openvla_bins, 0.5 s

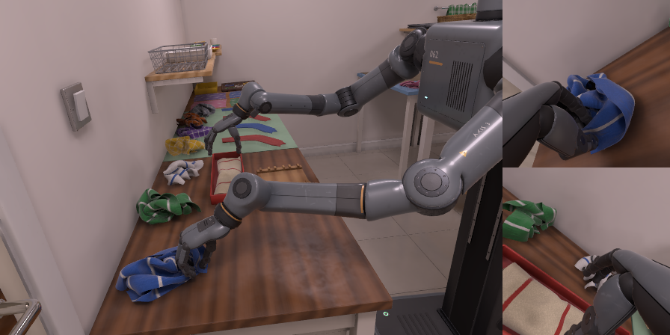R -96 -61 1161, -1 91 41, -100 2 -7, 85, tips 17 -4 123, 28 97 125, 6 97 124, -17 97 121. L -127 223 757, -10 92 39, 95 -2 30, 10, tips 17 -33 124, 25 -59 125, 6 -59 125, -14 -59 121. Base. Camera 1325, -8 -91 -41

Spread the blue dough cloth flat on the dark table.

128 128 128 128 128 128 226 128 128 128 128 128 128 128 128 128 128 128 128 128 128 128 128 128 128 0 128 121 128 127 136 127 128 135 127 129 134 128 128 128 128
